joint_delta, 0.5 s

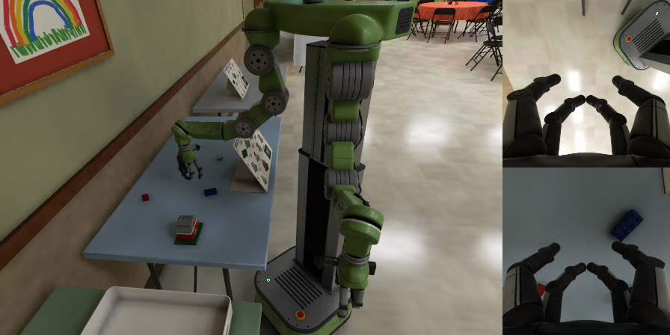R joints 49 -17 53 53 146 108 -12, 337 -484 859, 1 0 -100, -32 95 0, 77, tips 18 -46 147, 18 46 147, -18 8 147, -18 -8 146. L joints 46 -9 33 92 110 160 107, 335 462 976, 0 0 -100, -72 -69 0, 76, tips 18 46 147, 18 -46 146, -18 -8 147, -18 8 147. Torso joints 839. Base. Camera 770 716 1680, -47 -70 -54, -81 58 -6

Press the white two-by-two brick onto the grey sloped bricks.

R682652403400525436491501t500500500i500500500m500500500r500500500 Lt500500500i500500501m500500500r500500500 B500500500
